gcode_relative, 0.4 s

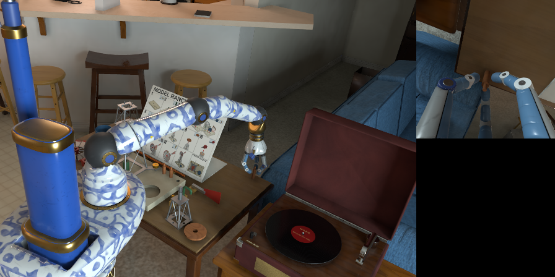R 607 -358 56, -2 -10 -99, 41 91 -10, 26, tips 0 -21 147, 18 10 146, -18 10 146. Base. Camera -779 -643 1009, 81 30 -51, 39 -92 8

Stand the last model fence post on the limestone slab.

G91 G1 X0.0 Y-0.1 Z-0.4 A0.0 B0.0 C0.0 S10.6
M100 (thumb) 0.0 7.1 0.0
M100 (index) -4.8 -2.4 0.1
M100 (middle) 4.8 -2.4 0.1
